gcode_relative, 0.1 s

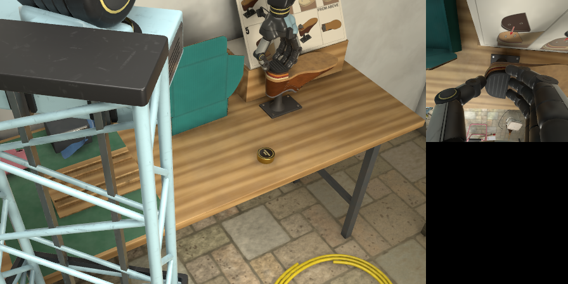R 852 -274 196, 3 -2 -100, 64 -76 3, 45, tips 0 -34 175, 30 25 176, 0 34 178, -30 32 177. Base. Camera -554 -277 1095, 74 10 -67, 16 -99 2

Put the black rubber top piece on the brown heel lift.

G91 G1 X-0.3 Y-0.2 Z-1.1 A0.0 B0.0 C0.0 S29.7
